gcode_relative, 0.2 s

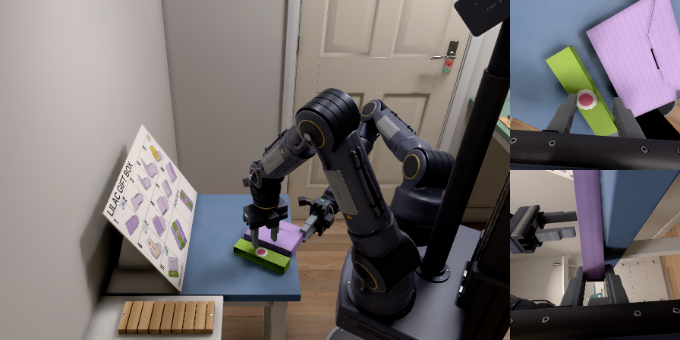R 325 9 15, 5 100 0, 0 0 -100, 25. L 388 137 63, 0 0 -100, -52 -85 0, 48. Base. Camera -31 903 880, 42 -71 -56, -86 -52 1

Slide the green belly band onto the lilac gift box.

T1 G91 G1 X0.0 Y0.0 Z0.0 A0.0 B0.0 C0.0 S21.0
T2 G91 G1 X0.9 Y-11.1 Z8.9 A0.0 B0.0 C-22.8 S47.8
